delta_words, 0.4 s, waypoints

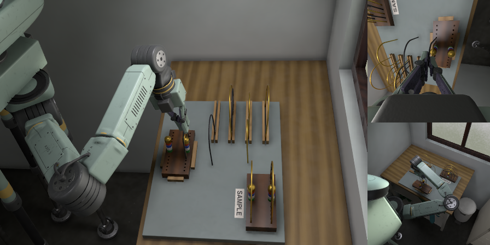R -99 967 877, 24 97 -3, -96 24 12, 2. Base. Camera 1126, -7 74 67, 100 10 0

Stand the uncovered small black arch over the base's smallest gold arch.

R left 1 down 7 near 2 tipaway 0 close 2
